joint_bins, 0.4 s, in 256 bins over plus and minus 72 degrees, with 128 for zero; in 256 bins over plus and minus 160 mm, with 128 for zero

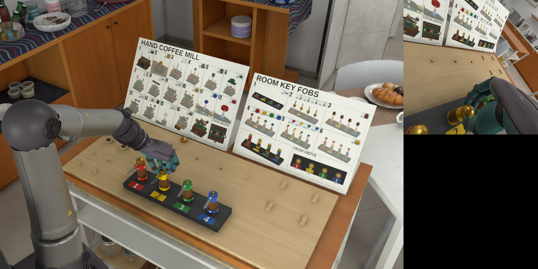R joints -42 9 -13 115 -44 48 93, 460 117 943, 0 0 -100, 81 -59 0, 18, tips 13 30 124, 24 62 125, 6 63 125, -10 40 63, -21 40 57. Torso joints 584. Base. Camera -104 -610 1783, 56 55 -61, 69 -72 -1

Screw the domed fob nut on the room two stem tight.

125 142 126 111 142 158 158 5 130 135 125 127 126 127 128 125 126 128 128 126 128 128 127 128 128 128 128
